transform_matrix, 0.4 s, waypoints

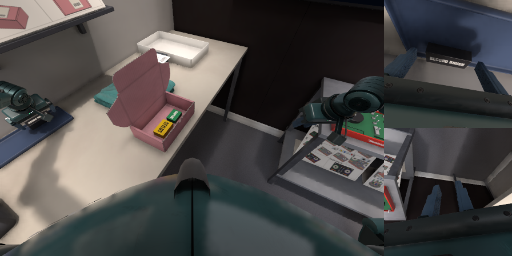R 447 -378 115, 38 1 -93, 0 100 1, 28. L 538 644 44, 29 43 -85, -83 56 0, 110. Base. Head 0 52. Camera 105 0 530, 62 0 -79, 0 -100 0
right matrix: -0.927 0.000 0.376 0.447 0.004 1.000 0.010 -0.378 -0.376 0.011 -0.927 0.115; gripper: 0.028
left matrix: -0.474 -0.830 0.294 0.538 -0.707 0.558 0.435 0.644 -0.525 -0.002 -0.851 0.044; gripper: 0.110
base: 0.000 0.000 0.000
head: 0.001 0.907

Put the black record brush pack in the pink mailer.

left matrix: -0.470 -0.830 0.299 0.550 -0.704 0.557 0.440 0.663 -0.532 -0.003 -0.847 0.027; gripper: 0.072
head: 0.003 0.907
